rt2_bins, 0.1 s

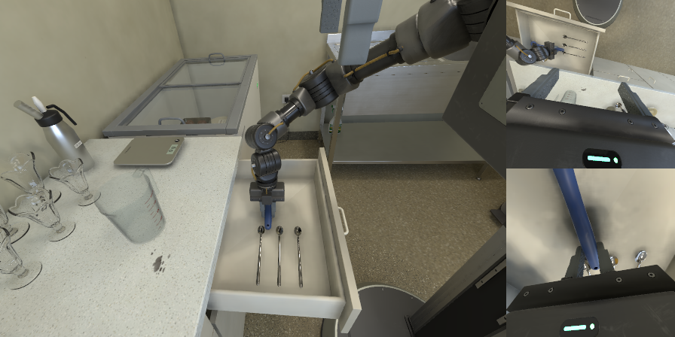R 490 -248 26, 0 14 -99, -100 -2 0, 24. L 387 8 626, 0 0 -100, 0 100 0, 110. Camera 443 273 678, 12 -75 -65, -99 -9 -8

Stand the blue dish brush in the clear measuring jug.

0 128 128 145 135 126 128 254 128 128 128 128 128 128 0
